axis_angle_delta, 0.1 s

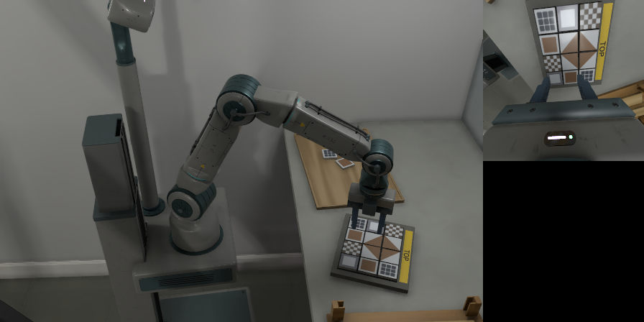R 508 -204 128, 0 -1 -100, 90 -44 1, 54. Base. Camera 82 -1134 1096, 9 79 -61, 99 -13 -3

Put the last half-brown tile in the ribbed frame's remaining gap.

position: -1.4 0.0 3.3; rotation: 0.50 0.85 -0.18 0.2
base: 0.0 0.0 0.0
